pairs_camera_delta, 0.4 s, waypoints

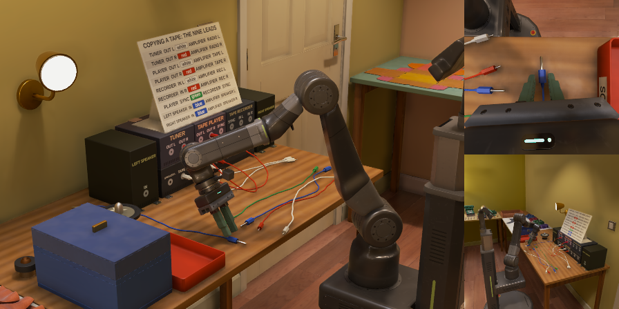R -6 206 2004, 43 90 6, -52 30 -80, 23. Base. Camera 1738, -1 -94 -35

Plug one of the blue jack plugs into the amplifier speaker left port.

position x=+4 y=+18 z=+2 rotation rx=+0.0 ry=+1.4 rz=+0.5 | base forward=+0 left=+0 turn_left=+0.0
